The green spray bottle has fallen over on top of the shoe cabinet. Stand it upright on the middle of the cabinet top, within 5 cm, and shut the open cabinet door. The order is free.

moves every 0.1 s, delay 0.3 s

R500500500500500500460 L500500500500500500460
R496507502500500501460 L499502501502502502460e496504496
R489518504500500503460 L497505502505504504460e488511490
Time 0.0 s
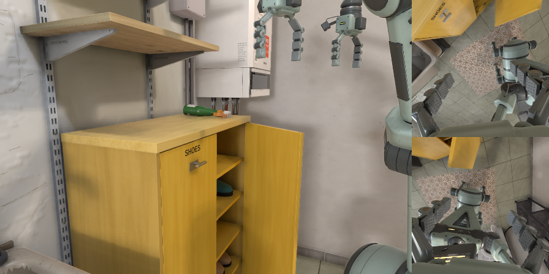C510 R616485493500600500582500557116e695457484 L543485426500600500582501557116e566464355

R482530507499499505460e500511522 L495508503507506507500e486516485
R477538509499499506460 L494510504509508509500
R475543512499499507460 L494510506511509511460
R475544511499499508460 L494510505511510511460
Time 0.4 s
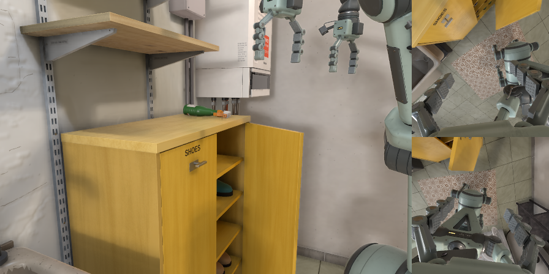C510 R612493494496600500582504557093e695459489 L541487427493600506585502553108e562468351

R475544512499499509460e501513519 L494511505510510511469e495519478
R475544513498499509460e499512517 L494511506509509512500e497519479
R475544511498499509465e497513518 L494511505509509512500e493522480
R474544511499499509500e495514518 L494511505509509512500
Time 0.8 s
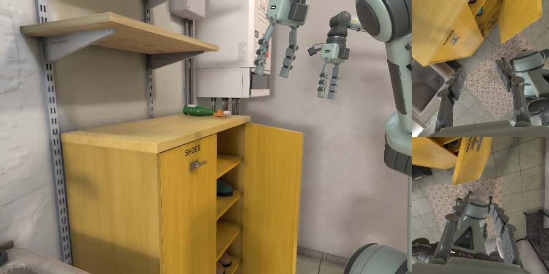C510 R600515500483599497580515559027e694465498 L538493429477594526591511539050e559477341

R473543510499499509500e492515517 L493511505509509513500
R472542509499499509500e490516517 L494510506508510513500
R474537507499499509500e489515515 L495509505507509512500
R478530506499499507500e490512512 L495509505505507511500
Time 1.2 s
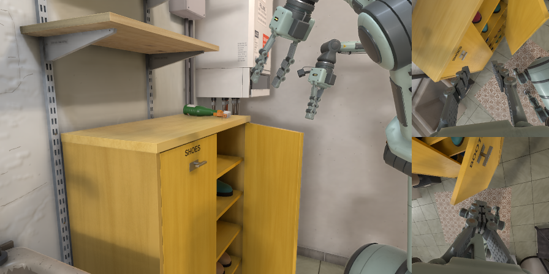C510 R588534505471596495576526559000e691471506 L535498432465583542593525528050e555488333

R486519503500499505500 L497506503503505507500
R494508501 L499502501501502503500
R499501501
hold
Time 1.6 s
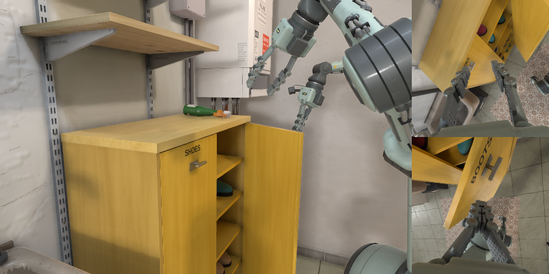C510 R580545506463593493573533560000e687476511 L534501434459575551591535522050e549498330

hold
L500500500
R498500499 L500501500501501501500
R492500496 L498504502502503504500
R485500492 L496507504504506508500
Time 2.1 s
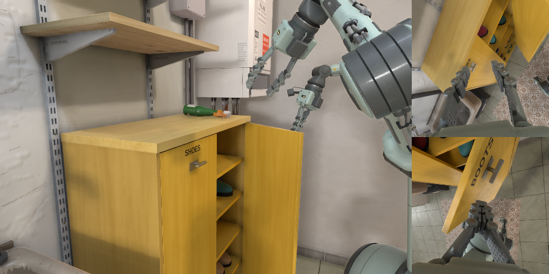C510 R580545507462592493572534560000e687477511 L534501434458575551591536522050e549498330

R480500490500500501500 L495509505505508512500
R477500488500501502500 L494510506505509514500
R470500487501501503500e476497490 L494511508504510514500
R466501486501501504500e472497488 L494511508503510514500
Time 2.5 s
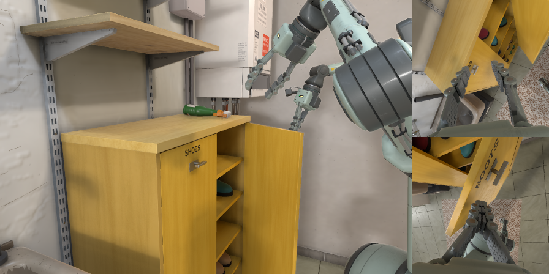C510 R574545504462592494572534560000e682477510 L532503435454567559587546516050e544508329

R464500488501501504500e472499490 L495510508503510514500
R464500492501501504500e471502491 L496509510502511515500
R464501494501501504500 L495510511501511514500
R463500496502501504500 L495509511501511514500
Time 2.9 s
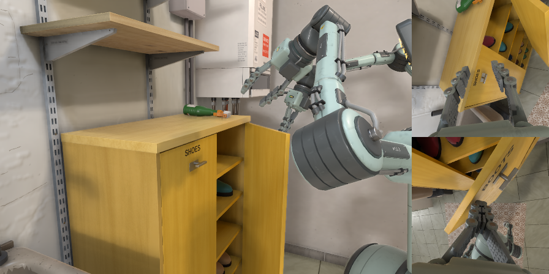C510 R562545499458591495572536559000e670476506 L530507438451554568579561508050e532531338

R463499499502501504500 L496508512500512513500
R464500501501501505500 L496509512499512513500
R466501503501501504500 L495508513498512513500
R469500505501501504500 L495508514497512512500
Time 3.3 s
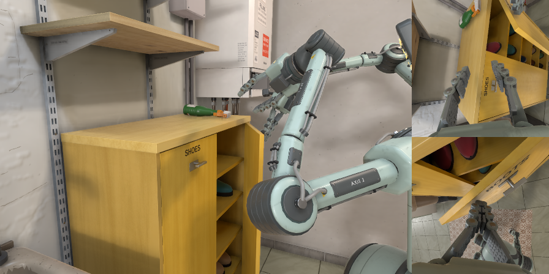C510 R546545496454589498571538559000e657479502 L528511443454542578564577497050e525554354

R472500506501500504500 L496507515496513511500
R476500507501500503500 L496507516495514510500
R481500506501501502500e485507493 L496507517494515509500
R484500505501501502500e489505494 L496506516494514508500
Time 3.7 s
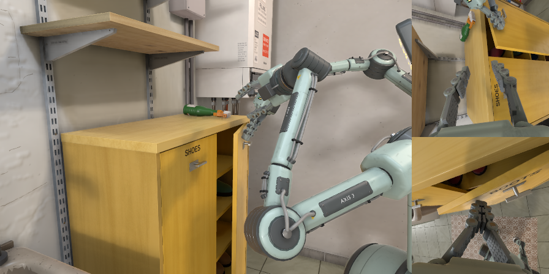C510 R530545498448586500569542559000e646485500 L526515450463537585544588481050e526565359

R488500505501500502500e492505497 L497504514495512507500
R492500504500500502500 L498503512496509505500
R496500502 L499502506
hold
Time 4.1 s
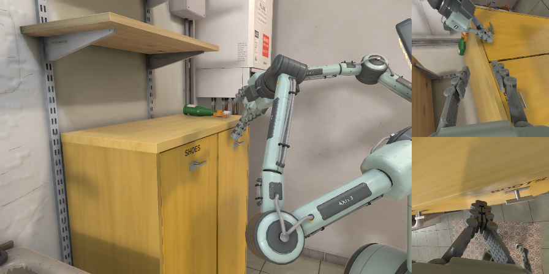C510 R522546501446584501568543559000e640488498 L524518457477541588528590465050e526565360

L499500500500500500500
hold
hold
R509500497 L498503504498502503500
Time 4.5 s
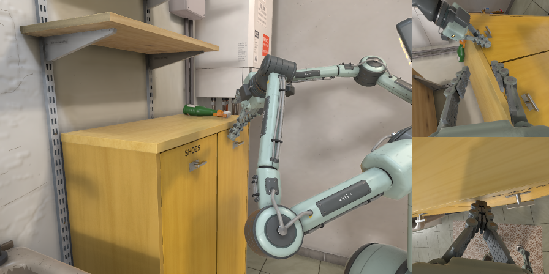C510 R522546501446584501568543559000e640489498 L524518458479543588524589463050e526564360

R522499492 L497506511495503507500
R536499489 L499506522493504511500e493479502
R543499487500500500540 L501505531491505513500e488476516
R544499491500500498540 L502503536490505512500e486481538
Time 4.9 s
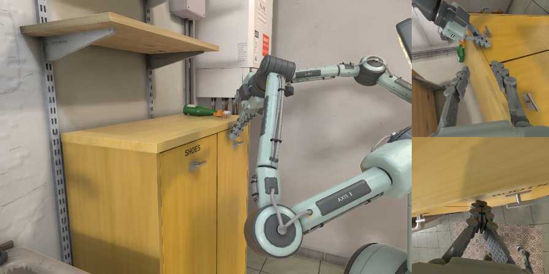C510 R524546500445584501568544559000e644485500 L523519460480544587521589460050e525562360

R542498497499499497540 L503502538490504511500e487489553
R543496500498499496540 L504500543490503511500
R546496500498499495540 L505498547489503512500
R548495500499499496540e539490505 L505495549488503512500
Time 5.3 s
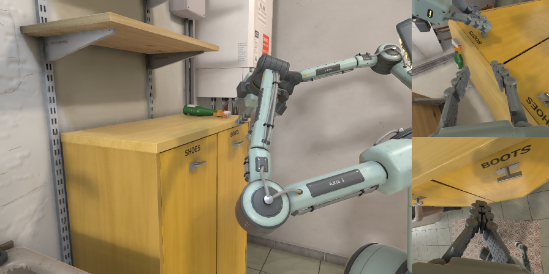C510 R545545496446584501568543559000e661476502 L524521476477554581500583445050e520554374

R549496501499499496540e540491504 L504494549487503512500
R548496501499499495540e540495505 L501493548487503512500
R547496501498499495540e540499505 L499492548487503511500
R542496501498499496540e536500504 L496492546487502510500
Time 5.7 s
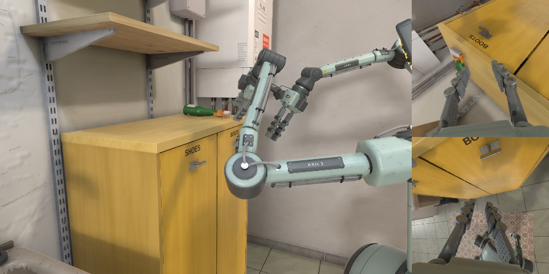C510 R565543496450587499570541559045e679472504 L525520496470564571483570431050e519545402

R534497501499499497540 L493492543487502511500
R521499500500499497528 L490492541486502511500
R508500500 L487492539486502510500
L484492537486503509500
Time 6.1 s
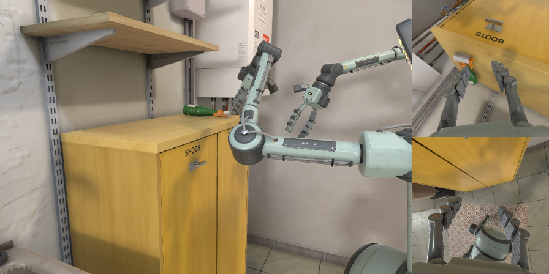C510 R582541496454589497571539559095e695471506 L524517514463571560472553420050e526531423

L482492533487503509500
L483493527488502509500
L485494521491502507500
L490497513495502505500
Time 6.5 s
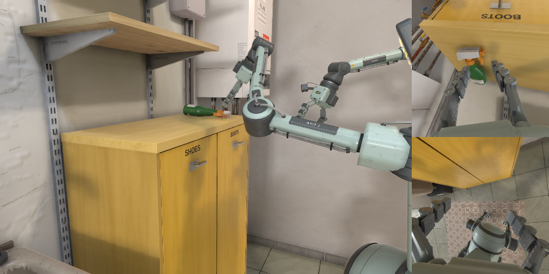C510 R585541496456590496571537560116e696471506 L516513533454578542462526411050e538517439

L496499505
L499500501500500501500
hold
hold
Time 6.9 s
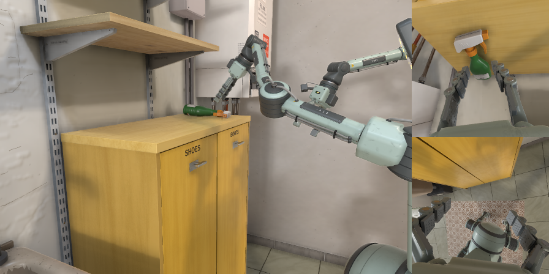C510 R585541496456590496571537560116e696471506 L512511538449578536459514410050e546511446

L496510506497501500500
L492521512493502501500
L490528516492502502500
L489528516493502502500
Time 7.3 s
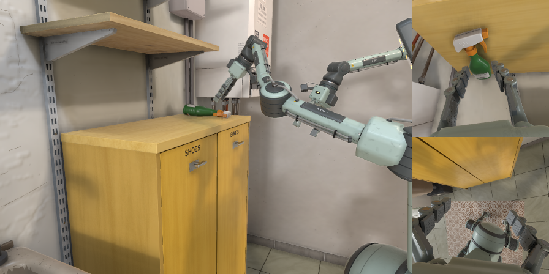C510 R585541496456590496571537560116e696471506 L511514540449579533458511410050e547511447

L490524513495501501500
L493520510497501501500
L495515507498501501500
L496512505499500500500
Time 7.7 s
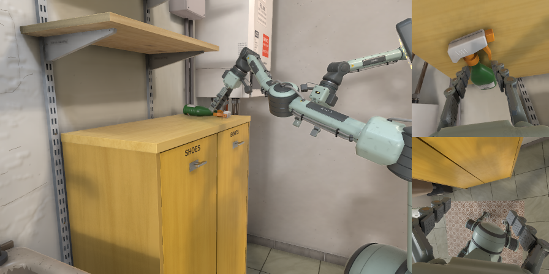C510 R585541496456590496571537560116e696471506 L507524546448581527456502410050e556511454

L498509504
hold
L499505501500500499490
L499505501500500499490
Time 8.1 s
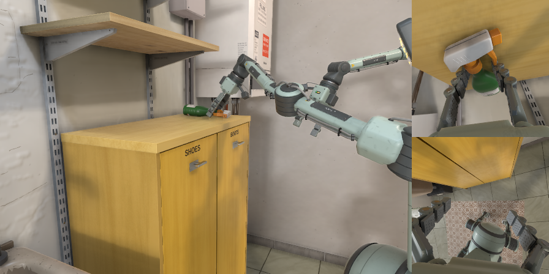C510 R586541496456590496571537560116e696471506 L505528548447581526456500410051e560511457

L499505501500500499490
hold
L499505501500500499490
L499505502500500500460
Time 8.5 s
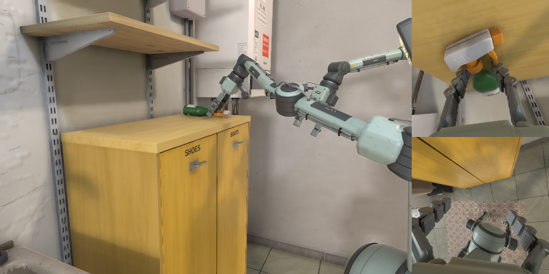C510 R586541496456590496571537560116e696471506 L505528548448581526455500410044e560511457

L499505501500500500461
hold
hold
hold
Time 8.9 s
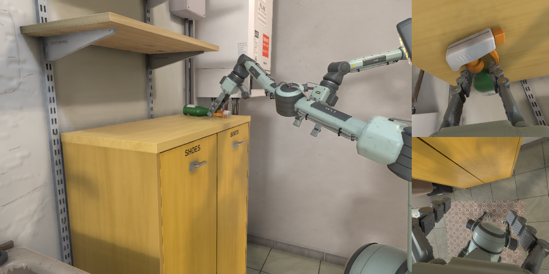C510 R586541496456590496571537560116e696471506 L505528548447581526455500411033e559512457

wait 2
L501502500502497497500
L504499499505494494500
L508498499508491492500
L509497499510489491500
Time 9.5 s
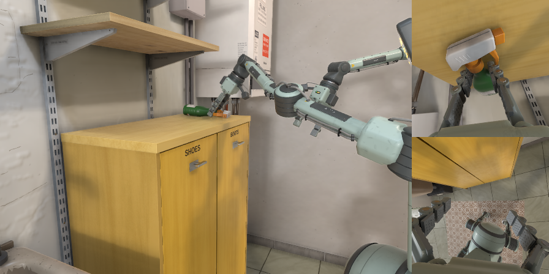C510 R585541496456590496571537560116e696471506 L505528548448581527458503409033e559512456

L509497499511488490500
L508496498511488489500
L507494497511489489500
L506491497510489489500
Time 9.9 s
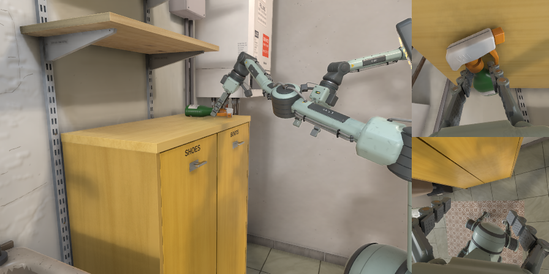C510 R585541496456590496571537560116e696471506 L509527547454583530473519406033e555513454

L506490497510490489500
L506490497511490489500
R500500500 L505490495511490489500
L505490495511490489500
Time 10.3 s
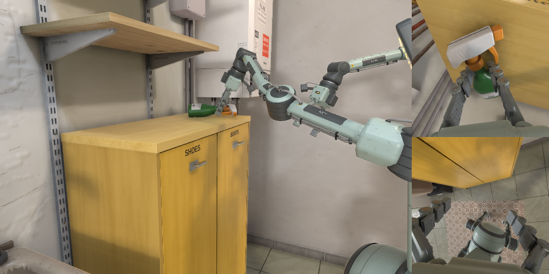C510 R585541496456590496571537560116e696471506 L512523546462585537493537407033e552514452

L504489495511490489500
L504490495511491489500
L503490495512491488500e486507489
L502489494512491488500
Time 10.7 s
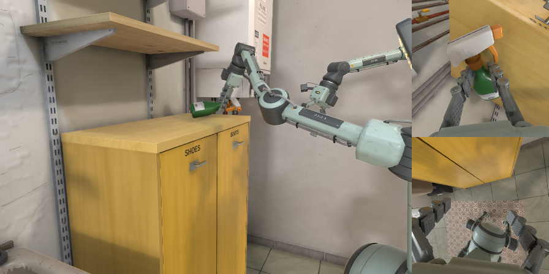C510 R585541496456590496571537560116e696471506 L514518544470583547517553417033e546517448

L502489493512492489500
L502489493512492489500
L501490492512492489500
L501490492512492489500
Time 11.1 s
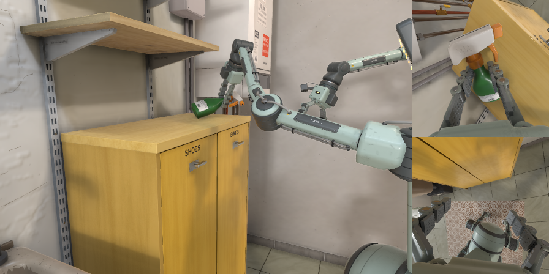C510 R585541496456590496571537560116e696472506 L515514542476578558535562430033e539521442

L500490492512492488500
L499490491513492488500
L498491490513492489500
L497492489513492489500
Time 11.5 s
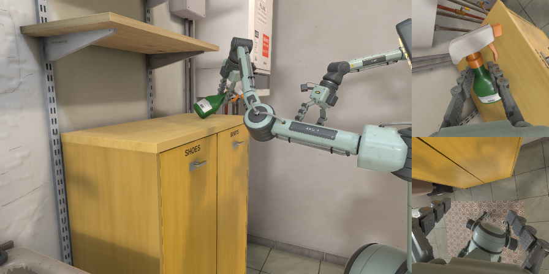C510 R585541496456590496571537560116e696472506 L515509538481569570555566450033e534528437

L497492488513492489500
L496492488512491490500
L495492488512491489500
L494491487513492489500
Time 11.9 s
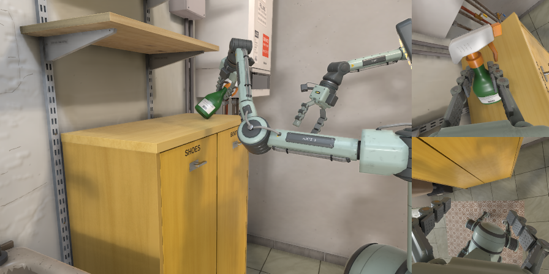C510 R585541496456590496571537560116e696472506 L514505532481556581571565471032e530537431

L492490484512491490500
L490488483511490490500
L489487482511490490500
L487489481512490490500
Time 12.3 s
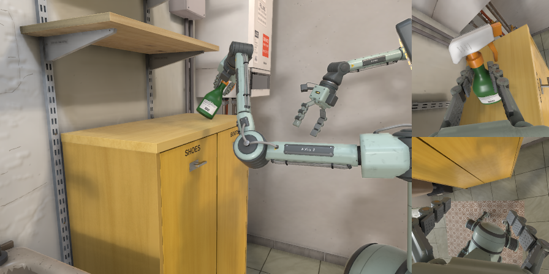C510 R585541496456590496571537560116e696472506 L511502527478545587582557491032e527545426

L483492479511490490500
L481494477510490490500
L477496475510490489500
L473498474510491489500
